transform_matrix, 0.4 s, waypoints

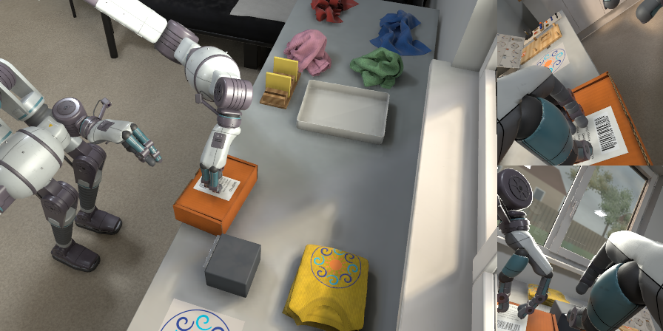R 567 -154 922, 75 -7 -65, 62 -25 74, 11, tips 22 36 153, 23 80 155, 9 54 93. L 717 -92 825, 1 0 -100, -3 100 0, 20, tips 21 -38 153, 30 -78 154, 6 -78 154. Base. Camera 1067 -850 1830, -21 63 -75, 95 32 0
right matrix: 0.218 0.621 0.753 0.567 0.965 -0.255 -0.070 -0.154 0.149 0.742 -0.654 0.922; gripper: 0.011; thumb: 0.022 0.036 0.153; index: 0.023 0.080 0.155; middle: 0.009 0.054 0.093
left matrix: -0.999 -0.035 0.007 0.717 -0.035 0.999 0.002 -0.092 -0.007 0.002 -1.000 0.825; gripper: 0.020; thumb: 0.021 -0.038 0.153; index: 0.030 -0.078 0.154; middle: 0.006 -0.078 0.154
base: 0.000 0.000 0.000

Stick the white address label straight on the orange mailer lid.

right matrix: 0.220 0.620 0.753 0.567 0.964 -0.254 -0.073 -0.154 0.146 0.742 -0.654 0.921; middle: 0.009 0.054 0.092
left matrix: -0.999 -0.035 0.003 0.713 -0.035 0.999 0.001 -0.092 -0.003 0.001 -1.000 0.818; thumb: 0.021 -0.037 0.153; index: 0.030 -0.078 0.155
